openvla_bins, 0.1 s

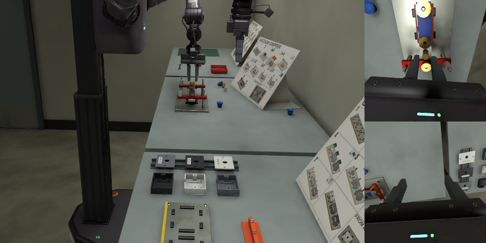R 189 -220 1242, -2 93 36, -12 35 -93, 79. L 49 -203 1752, -2 94 35, -99 -8 15, 23. Base. Camera 1390, 2 -93 -36

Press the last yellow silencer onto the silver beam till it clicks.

128 128 128 128 128 128 183 135 119 135 128 126 127 61 128 128 128
